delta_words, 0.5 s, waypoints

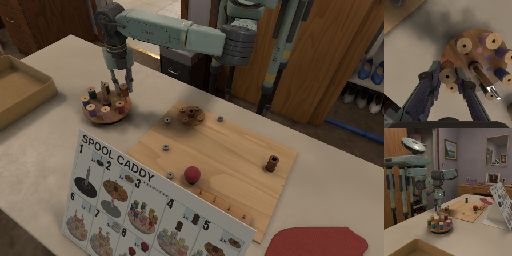R -213 600 742, 0 100 0, -90 0 -44, 26. Base. Camera 709, 4 73 68, 100 -5 0

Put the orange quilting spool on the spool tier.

R down 12 close 7
